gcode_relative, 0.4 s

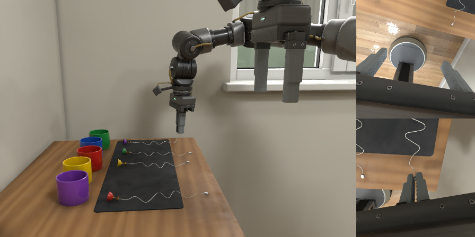R 554 -558 47, 5 -1 -100, 28 -96 2, 6. L 457 -9 252, 0 0 -100, 0 -100 0, 110. Camera 653 467 312, -9 -97 -22, -100 9 0

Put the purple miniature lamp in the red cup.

T1 G91 G1 X43.0 Y-5.1 Z73.5 A-3.5 B-9.8 C4.6 S6.4
